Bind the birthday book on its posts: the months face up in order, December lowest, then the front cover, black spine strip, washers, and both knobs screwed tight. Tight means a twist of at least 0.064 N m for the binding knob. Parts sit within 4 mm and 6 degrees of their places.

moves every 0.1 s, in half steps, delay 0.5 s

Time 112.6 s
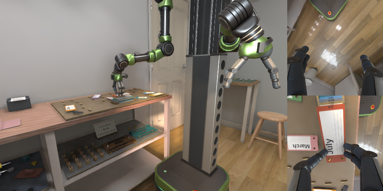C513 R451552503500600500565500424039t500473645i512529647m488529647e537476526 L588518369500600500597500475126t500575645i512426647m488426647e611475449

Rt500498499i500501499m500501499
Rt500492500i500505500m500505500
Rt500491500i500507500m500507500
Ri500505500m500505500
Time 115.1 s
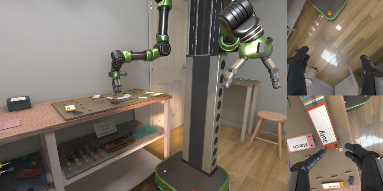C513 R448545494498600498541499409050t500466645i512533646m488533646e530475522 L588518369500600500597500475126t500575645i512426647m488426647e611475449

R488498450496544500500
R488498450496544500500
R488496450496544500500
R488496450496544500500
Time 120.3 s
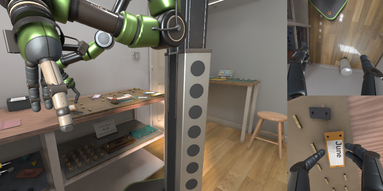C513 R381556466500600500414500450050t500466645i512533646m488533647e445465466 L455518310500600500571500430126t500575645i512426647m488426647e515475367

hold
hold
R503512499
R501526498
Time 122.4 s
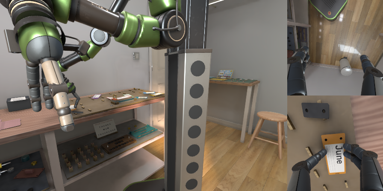C513 R381562465500600500414500450040t500471645i512528646m488528647e439461465 L455518310500600500571500430126t500575645i512426647m488426647e515475367

hold
R502496501
R502490501
R502482501
R502476501
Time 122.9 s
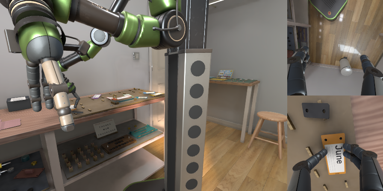C513 R381562465500600500414500450039t500471645i512528647m488528647e439462465 L455518310500600500571500430126t500575645i512426647m488426647e515475367

R504474501
R502476501
R502482501
hold
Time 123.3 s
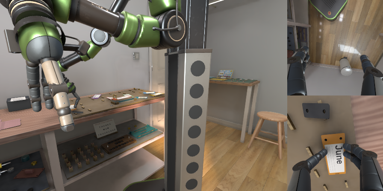C513 R381562465500600500414500450039t500471645i512528647m488528647e439462465 L455518310500600500571500430126t500575645i512426647m488426647e515475367

hold
hold
R504490495500508500500
R508482490500516500500
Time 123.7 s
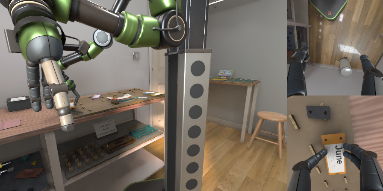C513 R381558465500600500414500450039t500471645i512528647m488528647e443464466 L455518310500600500571500430126t500575645i512426647m488426647e515475367

R511476483500526500500
R514476475499534502500
R509478467498540506500
R502484462496542509500
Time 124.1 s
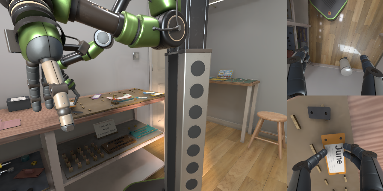C513 R381557465500600500413500451039t500471645i512528647m488528647e443464466 L455518310500600500571500430126t500575645i512426647m488426647e515475367

R496484460496542511500
R498486461496542511500
R503484460494544509500
R507484462495544507500
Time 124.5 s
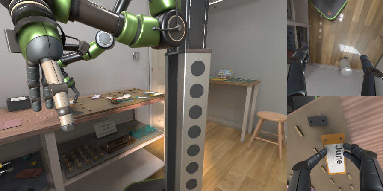C513 R382553461499600500405499467039t500471645i512528647m488528647e447466466 L455518310500600500571500430126t500575645i512426647m488426647e515475367

R511482461495544502500
R517482464496544500500
R521480463494544498500
R525478463495544496500
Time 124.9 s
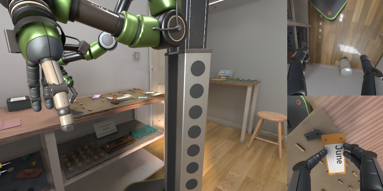C513 R381550454492600499401492493039t500471645i512528647m488528647e450467465 L455518310500600500571500430126t500575645i512426647m488426647e515475367

R532478463496544494500
R535476465497544492500
R541476467497542490500
R540474469500538489500
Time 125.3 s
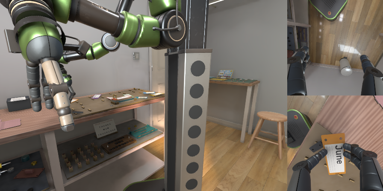C513 R383548448491600499402491516039t500471645i512528647m488528647e453469465 L455518310500600500571500430126t500575645i512426647m488426647e515475367

R532480474499532491500
R521486478500524496500
R511492487498514499500
hold
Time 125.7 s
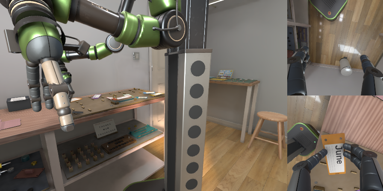C513 R389543441495600499411496545039t500471645i512528647m488528647e460471465 L455518310500600500571500430126t500575645i512426647m488426647e515475367

hold
hold
hold
hold
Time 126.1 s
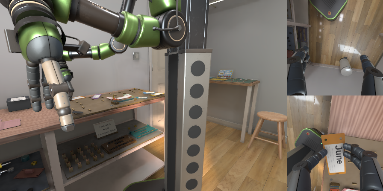C513 R393541437499600500418499558039t500471645i512528647m488528647e463472465 L455518310500600500571500430126t500575645i512426647m488426647e515475367

B497498497
B487492490
B473484481
B461477474
B455474470
B456475470
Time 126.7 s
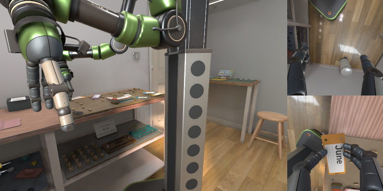C513 R393541437498600499419499559039t500471645i512528647m488528647e464472466 L455518310500600500571500430126t500575645i512426647m488426647e516475367

B464479475
B477486484
B490494493
B492494493
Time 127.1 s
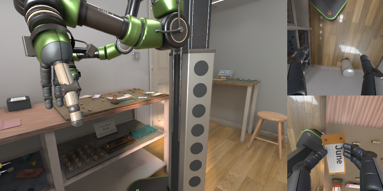C513 R405541453499600500423499564039t500471645i512528647m488528647e482473481 L459519322500600500567500425126t500575645i512426647m488426647e526475379

B483486486
B469476476
B460470471
B457468469
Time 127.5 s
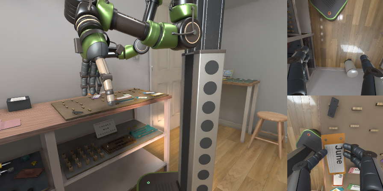C513 R423540473497600499427499569039t500471645i512528647m488528647e494472491 L468517339499600499562500421126t500575645i512426647m488426647e533475387

B462472472
B473479480
B487490490
hold
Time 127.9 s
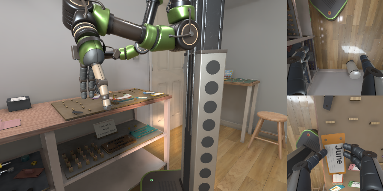C513 R428541482499600501431499572039t500471645i512528647m488528647e509473503 L467520346501600501558500418126t500575645i512426647m488426647e542475397

hold
hold
hold
hold
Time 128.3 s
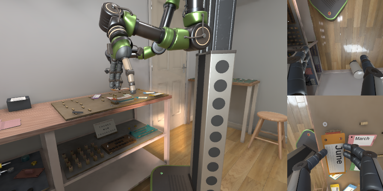C513 R452540506497600499436499577039t500471645i512528647m488528647e525472515 L480517368499600499551500414126t500575645i512426647m488426647e550475407

hold
hold
hold
hold
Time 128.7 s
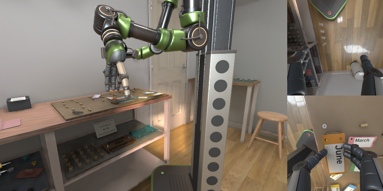C513 R447541502499600500436499577039t500471645i512528647m488528647e524472514 L475519364501600500551500414126t500575645i512426647m488426647e549475406

hold
hold
hold
R512510503
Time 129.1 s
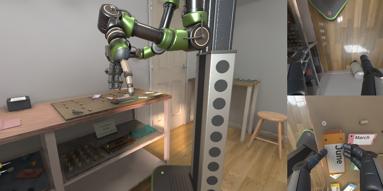C513 R450540504498600500436499577039t500471645i512528647m488528647e524472514 L478518366500600500551500414126t500575645i512426647m488426647e550475406

R513522501501498498500
R511530500 L500500500
R505530498
R503524499499500497500
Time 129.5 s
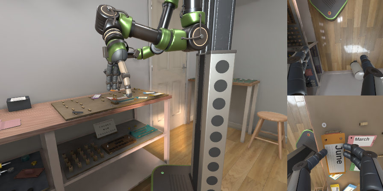C513 R448541503498600500436499577039t500471645i512528647m488528647e524472514 L476519365500600500551500414126t500575645i512426647m488426647e550475406

R503516499
R502506501500500500500
R504502501
hold
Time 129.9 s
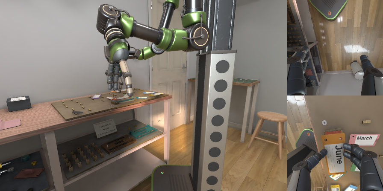C513 R450544504499600500436499577039t500471645i512528647m488528647e524472514 L477518365500600500551500414126t500575645i512426647m488426647e550475406

hold
hold
hold
hold
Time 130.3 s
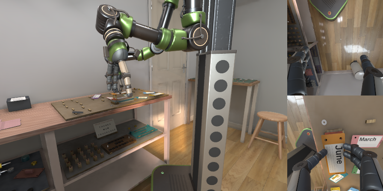C513 R450547504500600500436500577039t500471645i512528647m488528647e523472514 L477518365500600500551500414126t500575645i512426647m488426647e550475406

hold
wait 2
R502500501
R500502500
R500502500
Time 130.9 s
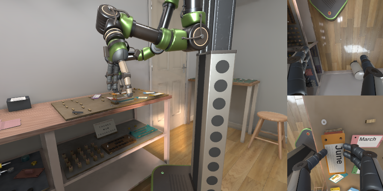C513 R450547504500600500436500577039t500471645i512528647m488528647e524472514 L477518365500600500551500414126t500575645i512426647m488426647e550475406

R502504501
R502504501
R502506501
R502508501
R502512501
R502522501
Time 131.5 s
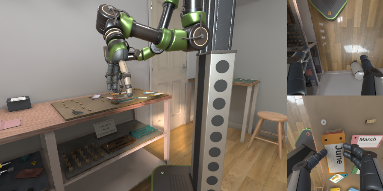C513 R450548504500600500436500577039t500471645i512528647m488528647e523472514 L477518365500600500551500414126t500575645i512426647m488426647e550475406

R502530501
R503528499
R503520499
R502512501
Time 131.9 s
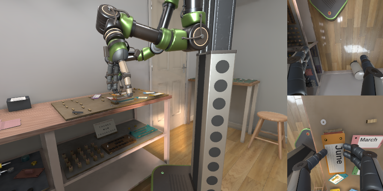C513 R450549504500600500436500577039t500471645i512528647m488528647e523472514 L477518365500600500551500414126t500575645i512426647m488426647e550475406

R502508501m500491498
Rt500506499i500495499m500495499
Rt500499500i500502500m500502500
Rt500493500i500507500m500507500
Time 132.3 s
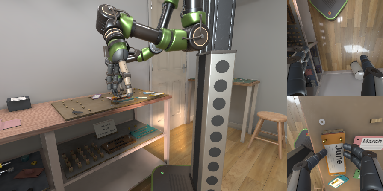C513 R450554504500600500436500577039t500471645i512528647m488528647e521471514 L477518365500600500551500414126t500575645i512426647m488426647e550475406

Rt500492500i500508500m500508500
Ri500506500m500506500
Ri500502500m500502500
Rt500499500
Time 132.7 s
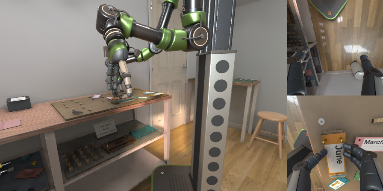C513 R450555504500600500436500577039t500471645i512528647m488528647e521471514 L477518365500600500551500414126t500575645i512426647m488426647e550475406

hold
hold
hold
hold
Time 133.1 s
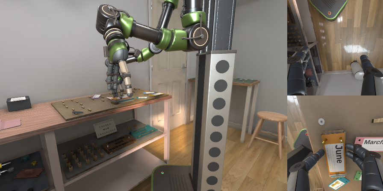C513 R450555504500600500436500577054t500464645i512535647m488535647e521471514 L477518365500600500551500414126t500575645i512426647m488426647e550475406

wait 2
R502474501t500502500i500498500m500498500
R507450505t500506499i500496499m500495499
R528440526501508503500t500502500i500498500m500498500
R559450553500518504500
R581468577502526505500
R596482589502528505500m500501500
R597492592502528505500
R592496588502526505500
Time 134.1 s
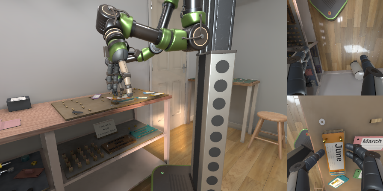C513 R450550504499600500436499577048t500467645i512532646m488532646e525472514 L477518365500600500551500414126t500575645i512426647m488426647e550475406

R576498573502522505500
R560498556501518503500
R537498532
hold
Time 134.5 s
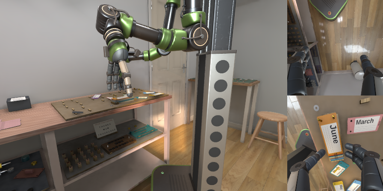C513 R464545517496600501448497585049t500466645i512533646m488533647e543475515 L477518365500600500551500414126t500575645i512426647m488426647e550475406

hold
R502500501502500501500
hold
hold
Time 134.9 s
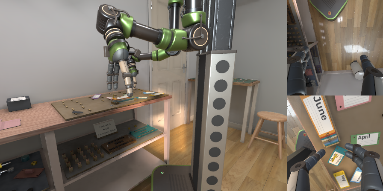C513 R476545528494600502458495591049t500466645i512533646m488533647e551476512 L477518365500600500551500414126t500575645i512426647m488426647e549475406

hold
B495496503
B486489509
B477481516
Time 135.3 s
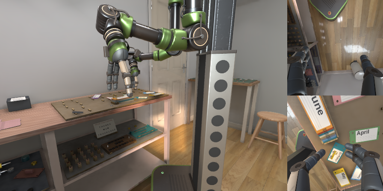C513 R478545530494600503460495592049t500466645i512533646m488533647e553475512 L477518365500600500551500414126t500575645i512426647m488426647e549475406

B468474521
B461467526
B455462530
B452460532
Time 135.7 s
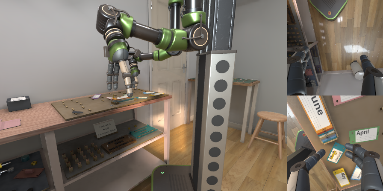C513 R478545530494600503460495591049t500466645i512533646m488533647e555475513 L478519365500600500552500415126t500575645i512426647m488426647e553475408

B451459533
B452459533
B454460532
B457464529
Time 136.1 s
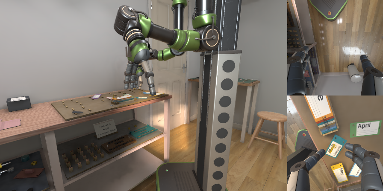C513 R489544535493600503453495588049t500466645i512533646m488533647e568475525 L501518371500600500558500418126t500575645i512426647m488426647e574475420

B463469525
B470475520
B479483515
B488491508
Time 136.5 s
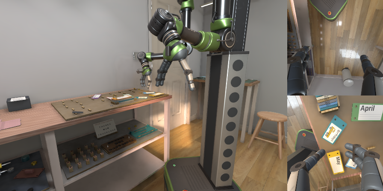C513 R504544544493600502445495583049t500466645i512533646m488533647e583475541 L532518382500600500566500424126t500575645i512426647m488426647e599475437

hold
hold
hold
hold
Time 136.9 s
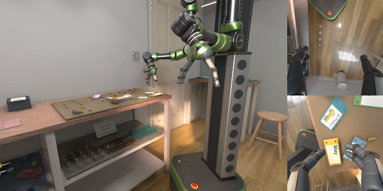C513 R515544552493600501439495579049t500466645i512533646m488533647e592475553 L554518392500600499571500429126t500575645i512426647m488426647e615475449

hold
hold
R513520505499498497500 B500500500
R520542504498496493500
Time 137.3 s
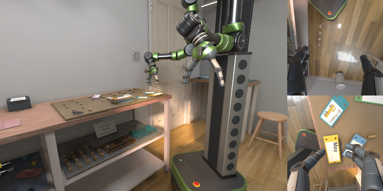C513 R515545552493600501438495579049t500466645i512533646m488533647e592475553 L555519392500600500571500430126t500575645i512426647m488426647e615475450

R525556503498494488500
R525554503498494488500
R517538505
R511522504
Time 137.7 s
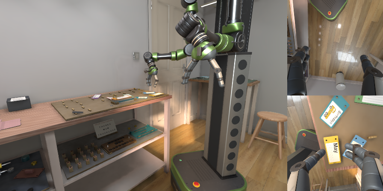C513 R515545552493600501439495579049t500466645i512533646m488533647e593475553 L556518393500600500571500430126t500575645i512426647m488426647e616475450

R506508502
hold
hold
hold
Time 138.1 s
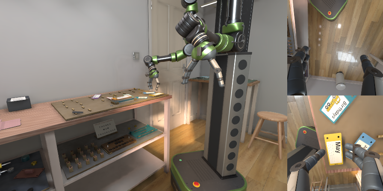C513 R518553553498600500436499577049t500466645i512533646m488533647e591476553 L555519392500600500571500430126t500575645i512426647m488426647e615475450

hold
hold
hold
hold
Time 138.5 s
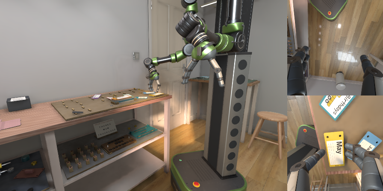C513 R520556553500600500436500576049t500466645i512533646m488533647e590476553 L556518393500600500571500430126t500575645i512426647m488426647e615475450

hold
R502514501
R502528501
R502532501
